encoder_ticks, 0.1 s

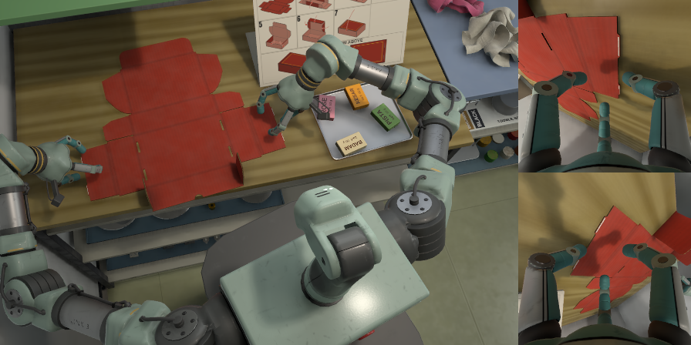R joints 58 52 -57 106 -116 93 114, 478 -188 39, 4 50 -87, 7 86 50, 60, tips 0 -38 146, 33 19 147, -33 19 147. L joints 52 42 -32 79 -137 115 89, 575 284 38, 13 -48 -87, -23 83 -50, 60, tips 0 38 147, 32 -19 147, -33 -19 147. Torso joints 337. Base. Camera -37 176 1116, 34 -22 -91, -47 -88 4
2706,2637,1399,3259,726,3102,3348,60,0,-38,146,33,19,147,-33,19,147,2640,2526,1683,2949,485,3354,3063,60,0,38,147,32,-19,147,-33,-19,147,337,0,0,2048

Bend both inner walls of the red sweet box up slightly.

2703,2636,1399,3261,722,3098,3351,61,0,-38,146,33,19,147,-33,19,147,2637,2525,1684,2949,483,3349,3065,60,0,38,147,33,-19,147,-33,-19,147,337,0,0,2048
